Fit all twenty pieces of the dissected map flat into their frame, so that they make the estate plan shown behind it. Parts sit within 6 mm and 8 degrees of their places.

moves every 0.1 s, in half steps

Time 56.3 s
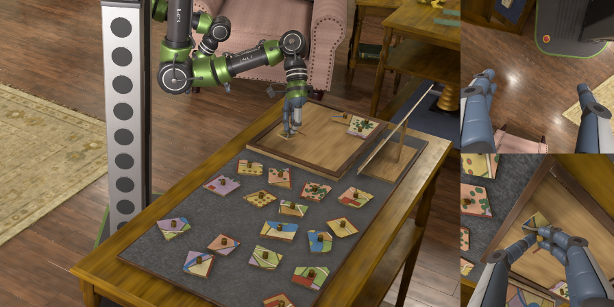C533 R561746676500600499479501598002t500490646i512510647m488509647e475716690 L496781800516599500401516503126t500575645i512426647m488426647e423694802

R599498655503486500500
R599498655503484500500
R600498654501484499500
R599498652501484499500
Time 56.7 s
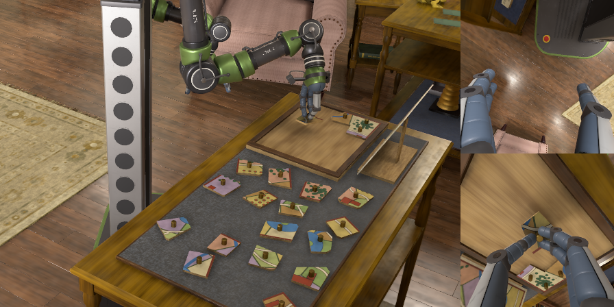C533 R576746700500600499471501596002t500490646i512510647m488509647e492715694 L496781800516599500401516503126t500575645i512426647m488426647e423694802

R597502648501484499500
R593508641503486500500
R579520618503488500500
R561528591503492500500
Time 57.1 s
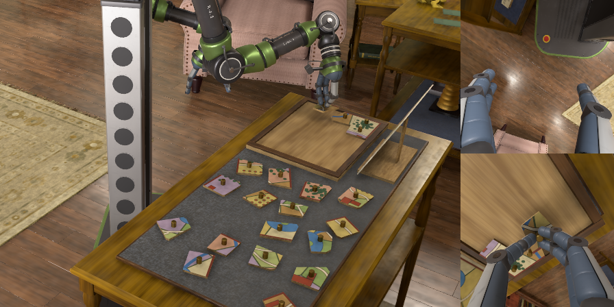C533 R591748723500600499464501593002t500490646i512510647m488509647e509711703 L496781800516599499401516503126t500575645i512426647m488426647e423694802

R536530554501494499500
R520526526
R506518509
hold
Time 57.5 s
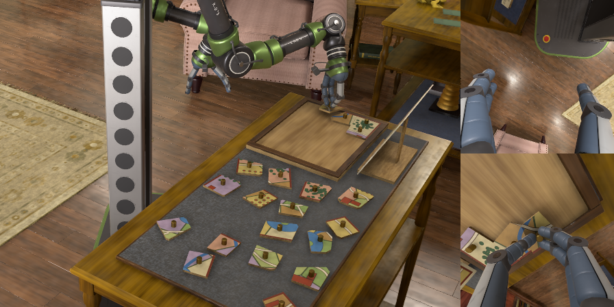C533 R596752730500600499461500592002t500490646i512510647m488509647e513709707 L496781800516599499401516503126t500575645i512426647m488426647e423694802

hold
hold
hold
R499500499
R499502499500498500500
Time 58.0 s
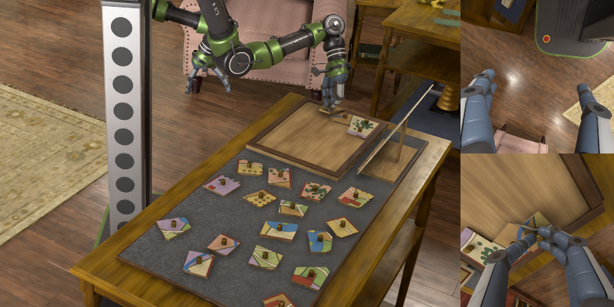C533 R596753730500600500461500592002t500490646i512510647m488509647e513709707 L496781800516599499401516503126t500575645i512426647m488426647e423694802

R500508497
R500514497
R504514499
R508512500
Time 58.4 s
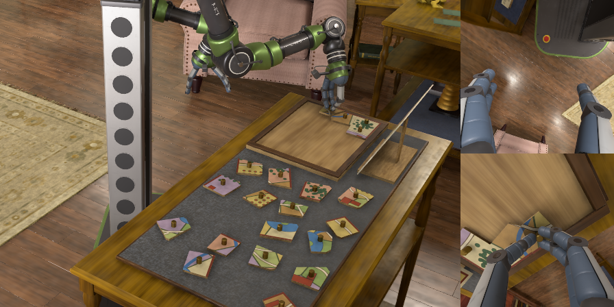C533 R597755730500600500460500592002t500490646i512510647m488509647e513709707 L496781800516599499401516503126t500575645i512426647m488426647e423694802

R508510500
R504508499t500503499
R500506500t500500499i500499499m500500499
Rt500496500i500503500m500504500
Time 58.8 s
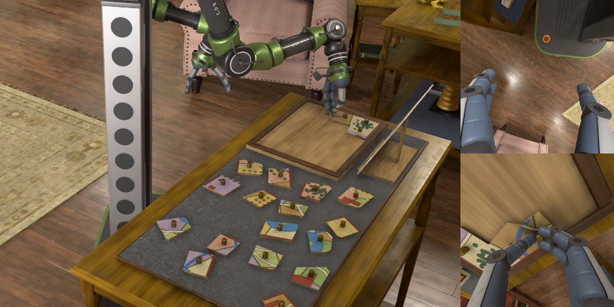C533 R597756730500600500461500592003t500490645i512510646m488509646e514708707 L496781800516599499401516503126t500575645i512426647m488426647e423694802

Rt500493500i500505500m500506500
Ri500505500m500506500
R499500499i500504500
R499498499i500502500
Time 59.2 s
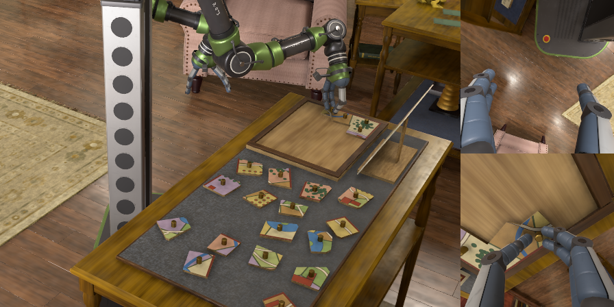C533 R598757730500600500460500592015t500484646i512515646m488515646e514708707 L496781800516599499401516503126t500575645i512426647m488426647e423694802

R499484499
R497466497
R493454484
R488452467
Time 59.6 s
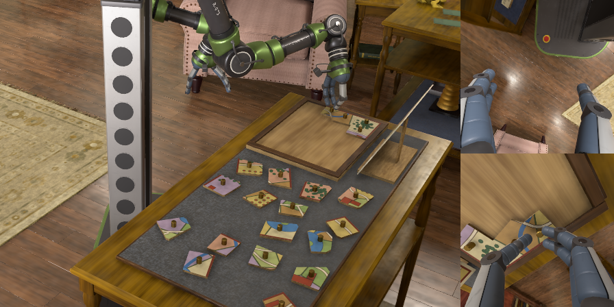C533 R597752729500600500460500592016t500483646i512516646m488516646e514708707 L496781800516599499401516503126t500575645i512426647m488426647e423694802

R477462430500502500500
R467472398
R455486365500504500500
R449494348
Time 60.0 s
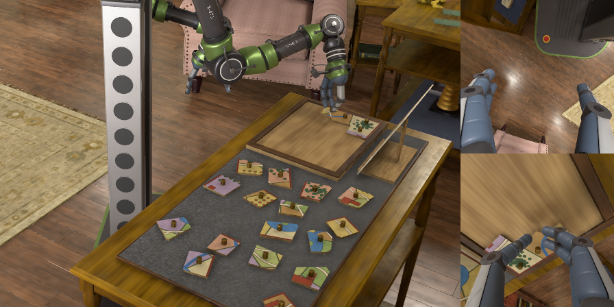C533 R592748713500600500462500592016t500483646i512516646m488516646e508711701 L496781800516599499401516503126t500575645i512426647m488426647e423694802

R445498338500504500500
R445500335
R445502335500504500500
R445502335
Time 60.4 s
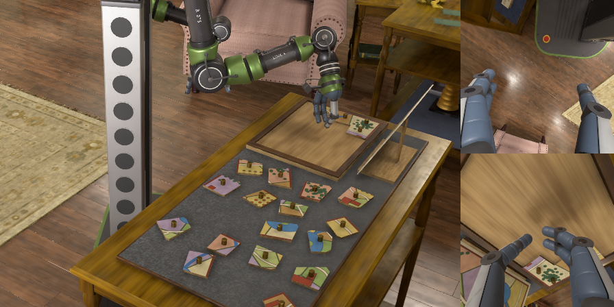C533 R584748686500600501463499593016t500483646i512516646m488516646e497715693 L496781800516599499401516503126t500575645i512426647m488426647e423694802

R444502337497504500500
R444502337497504500500
R445502335497504500500
R445502335
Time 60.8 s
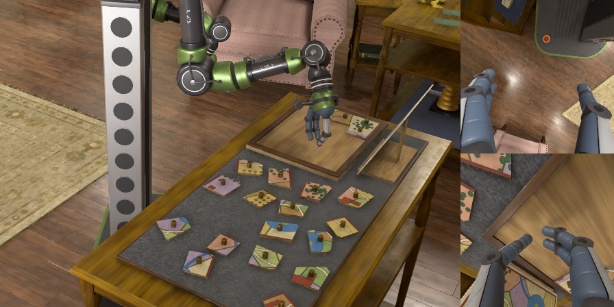C533 R576748660500600501465499594016t500483646i512516646m488516646e488716689 L496781800516599499401516503126t500575645i512426647m488426647e423694802

R445502335497504500500
R445502335
R445502335499504501500
R447502334500504500500
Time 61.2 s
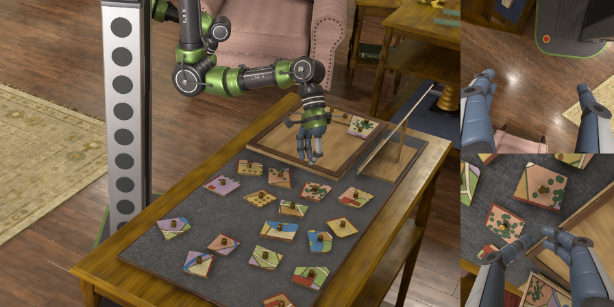C533 R567749634500600501467499594016t500483646i512516646m488516646e487716687 L496781800516599499401516503126t500575645i512426647m488426647e423694802

R447504334499504499500
R447508337499504499500
R451516350497504500500
R458522368
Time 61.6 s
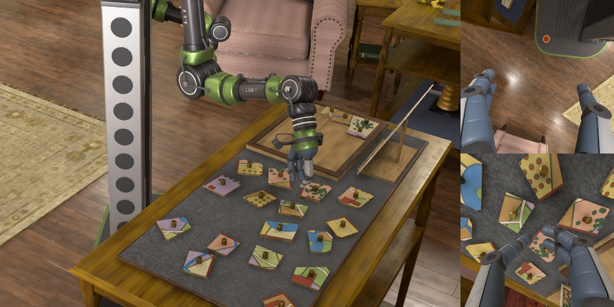C533 R559751608500600501469499595016t500483646i512516646m488516646e491715681 L496781800516599499401516503126t500575645i512426647m488426647e423694802

R467522403
R479518439
R489512469
hold
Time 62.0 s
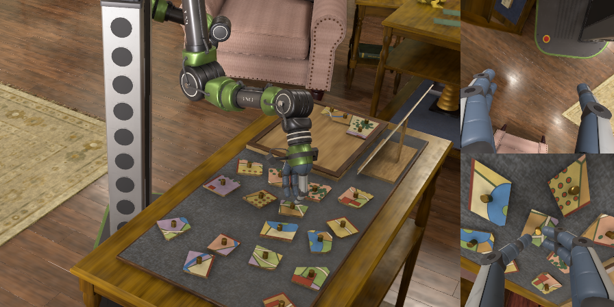C533 R556754598500600500469500595016t500483646i512516646m488516646e493714677 L496781800516599500401516503126t500575645i512426647m488426647e423694802

hold
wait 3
R500498503
R501498504
hold
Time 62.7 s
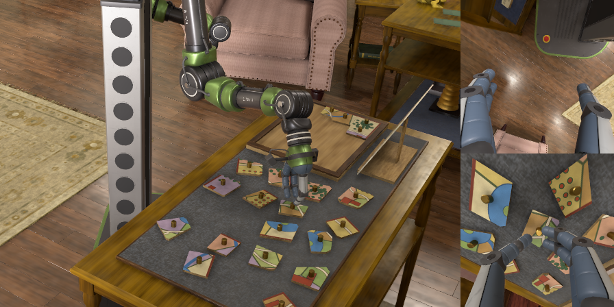C533 R556754598500600500469500595016t500483646i512516646m488516646e493714677 L496781800516599500401516503126t500575645i512426647m488426647e423694802

hold
hold
hold
R499514501
R499528501t500504500i500496500m500497500
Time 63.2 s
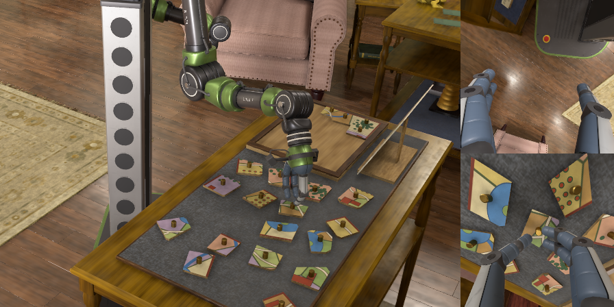C533 R556755598500600500469500595016t500483646i512516646m488516646e493714677 L496781800516599500401516503126t500575645i512426647m488426647e423694802

R499534501t500505500m500496500
R499528501t500505500i500495500m500496500
Rt500505500i500495500m500496500
Rt500505500i500495500m500496500
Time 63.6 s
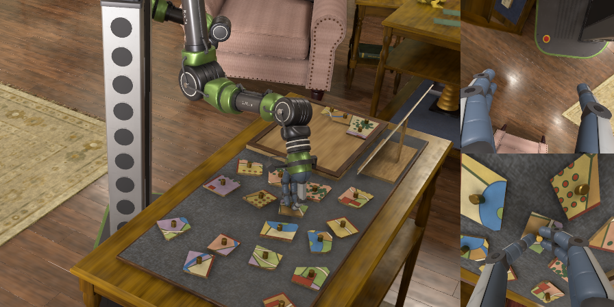C533 R556759598500600500469500595005t500489646i512510647m488511646e493714677 L496781800516599500401516503126t500575645i512426647m488426647e423694802

Rt500503500i500495500m500496500
R499500501t500500499i500495500m500501500
Rt500503498i500498499m500499499
R499498501t500504498m500498499
R500480500i500500499
R500458503500502500500
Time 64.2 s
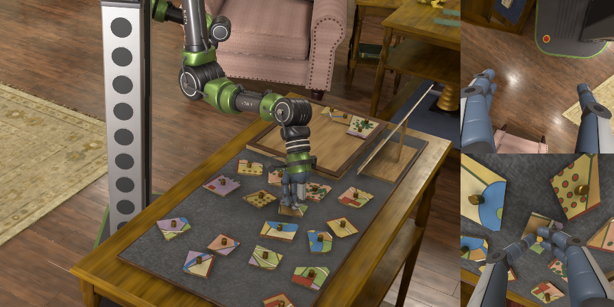C533 R556759598500600500469500595003t500490645i512509647m488511647e492714677 L496781800516599500401516503126t500575645i512426647m488426647e423694802

R503440509499508499500i500498499
R507434521499518499500
R515444541496536496500
R523456561496554493500
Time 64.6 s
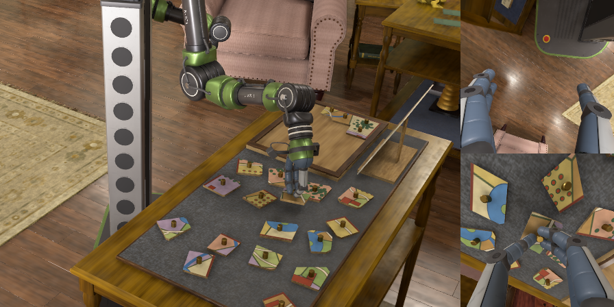C533 R557749600501600499477501597003t500491645i512509647m488511647e493714677 L496781800516599500401516503126t500575645i512426647m488426647e423694802

R529472581494570489500
R533480591493578484500
R534486595492582477500
R533486594492582472500
